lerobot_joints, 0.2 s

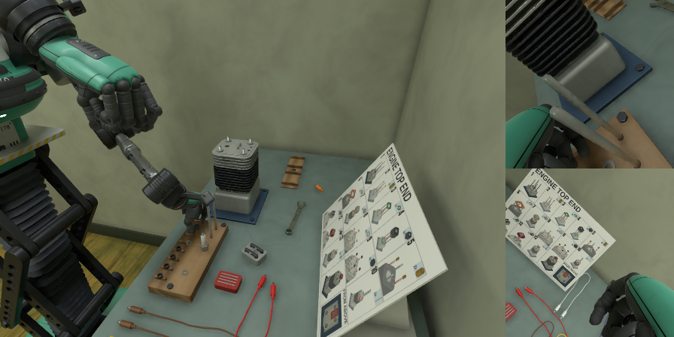R joints 65 36 -41 109 50 -100 38, 504 -130 418, -1 -1 -100, 98 17 -1, 10, tips 18 29 106, 18 65 108, 7 43 74, -10 40 66, -21 39 60. L joints 31 -1 -41 64 -13 -108 120, 468 106 42, 1 -1 -100, -5 -100 1, 9, tips 17 -30 106, 18 -64 108, 6 -44 74, -10 -40 66, -21 -39 60. Torso joints 388. Base. Camera 789 -455 582, -24 84 -49, 96 27 -1
{"right_j1.pos": 64.8, "right_j2.pos": 36.1, "right_j3.pos": -41.1, "right_j4.pos": 109.3, "right_j5.pos": 50.1, "right_j6.pos": -100.3, "right_j7.pos": 38.4, "right_grip.pos": 10, "right_thumb_x.pos": 17.6, "right_thumb_y.pos": 29.3, "right_thumb_z.pos": 106.4, "right_index_x.pos": 17.7, "right_index_y.pos": 64.7, "right_index_z.pos": 107.5, "right_middle_x.pos": 6.5, "right_middle_y.pos": 43.0, "right_middle_z.pos": 74.0, "right_ring_x.pos": -10.0, "right_ring_y.pos": 40.1, "right_ring_z.pos": 66.1, "right_little_x.pos": -21.5, "right_little_y.pos": 38.7, "right_little_z.pos": 59.5, "left_j1.pos": 31.0, "left_j2.pos": -1.5, "left_j3.pos": -41.1, "left_j4.pos": 64.4, "left_j5.pos": -13.2, "left_j6.pos": -108.4, "left_j7.pos": 119.8, "left_grip.pos": 9, "left_thumb_x.pos": 17.4, "left_thumb_y.pos": -30.0, "left_thumb_z.pos": 106.1, "left_index_x.pos": 18.0, "left_index_y.pos": -63.8, "left_index_z.pos": 107.5, "left_middle_x.pos": 6.3, "left_middle_y.pos": -43.6, "left_middle_z.pos": 74.2, "left_ring_x.pos": -9.8, "left_ring_y.pos": -40.2, "left_ring_z.pos": 66.1, "left_little_x.pos": -21.2, "left_little_y.pos": -39.0, "left_little_z.pos": 59.6, "t1.pos": 388.2, "forward.pos": 0.0, "left.pos": 0.0, "turn_left.pos": 0.0}

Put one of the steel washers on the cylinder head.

{"right_j1.pos": 64.8, "right_j2.pos": 36.1, "right_j3.pos": -41.1, "right_j4.pos": 109.2, "right_j5.pos": 50.2, "right_j6.pos": -100.3, "right_j7.pos": 38.4, "right_grip.pos": 10, "right_thumb_x.pos": 17.6, "right_thumb_y.pos": 29.2, "right_thumb_z.pos": 106.4, "right_index_x.pos": 17.7, "right_index_y.pos": 64.5, "right_index_z.pos": 107.5, "right_middle_x.pos": 6.5, "right_middle_y.pos": 43.1, "right_middle_z.pos": 74.1, "right_ring_x.pos": -10.1, "right_ring_y.pos": 40.2, "right_ring_z.pos": 66.1, "right_little_x.pos": -21.1, "right_little_y.pos": 39.2, "right_little_z.pos": 59.1, "left_j1.pos": 31.2, "left_j2.pos": -1.6, "left_j3.pos": -41.2, "left_j4.pos": 63.9, "left_j5.pos": -13.3, "left_j6.pos": -108.3, "left_j7.pos": 119.7, "left_grip.pos": 9, "left_thumb_x.pos": 17.6, "left_thumb_y.pos": -30.2, "left_thumb_z.pos": 105.9, "left_index_x.pos": 17.9, "left_index_y.pos": -63.9, "left_index_z.pos": 107.6, "left_middle_x.pos": 6.3, "left_middle_y.pos": -43.6, "left_middle_z.pos": 74.3, "left_ring_x.pos": -9.8, "left_ring_y.pos": -40.6, "left_ring_z.pos": 66.0, "left_little_x.pos": -20.9, "left_little_y.pos": -39.1, "left_little_z.pos": 59.7, "t1.pos": 388.2, "forward.pos": -0.1, "left.pos": -0.1, "turn_left.pos": 0.0}
